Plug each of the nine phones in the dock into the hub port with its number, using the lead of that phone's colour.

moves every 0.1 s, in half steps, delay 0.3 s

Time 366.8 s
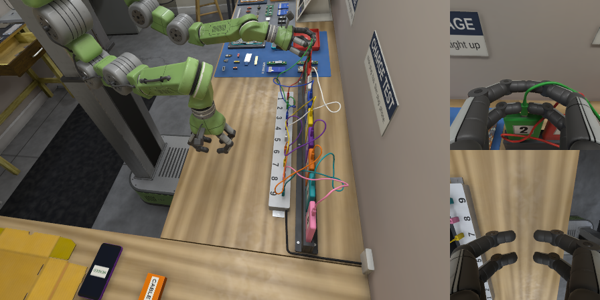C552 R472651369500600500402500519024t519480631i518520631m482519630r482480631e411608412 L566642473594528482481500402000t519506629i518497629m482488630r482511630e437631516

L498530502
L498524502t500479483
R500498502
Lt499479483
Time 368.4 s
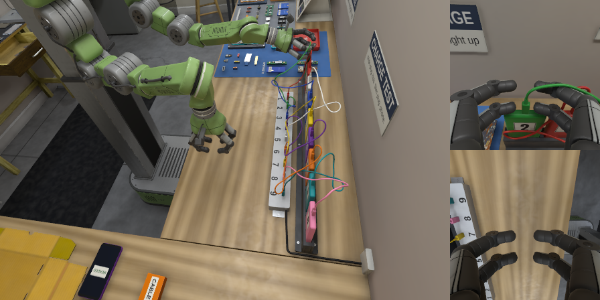C552 R473651369500600500402500519024t519480631i518520631m482519630r482480631e411608412 L565644473594529482481500402022t518519631i518481631m482480631r482520631e436632516

L435490515500500506500t500519515i500483515m500483515r500517515
L421490517502500510500t500512513i500486512m500486512r500514512
L411492520503500512500t500506508i500491506m500491506r500509506
L411492520503498512500t499500503i500496502m500496502r500504502
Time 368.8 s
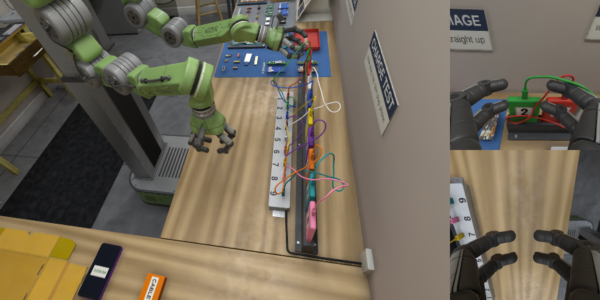C552 R473651369500600500402500519024t519480631i518520631m482519630r482480631e411608412 L557643475594530482481500402054t519538633i518468634m482467634r482532634e429635519

L427494515503498512500t500498500
L448496512502498510500
L472498507
hold
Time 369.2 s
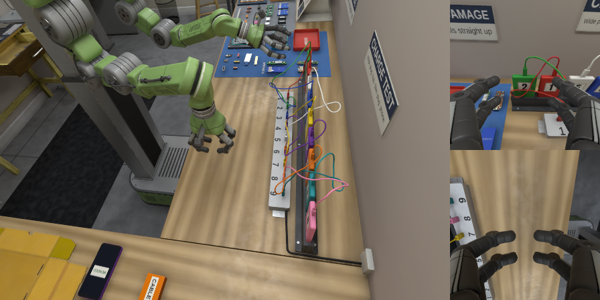C552 R472651369500600500402500519024t519480631i518520631m482519630r482480631e411608412 L540641478591537482481500402081t519550647i518453646m482452646r482547646e416638523

hold
hold
hold
hold
